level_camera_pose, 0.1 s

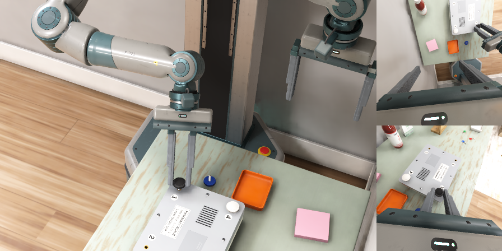R 0 1126 894, -4 80 -60, -100 0 8, 28. L 289 881 900, 0 100 0, -91 0 40, 128. Camera 1212, 1 73 69, 100 -2 0
R500782473496580440400500508028 L572720475500600500409500540128

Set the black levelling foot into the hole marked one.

R500781473495579439400500508042
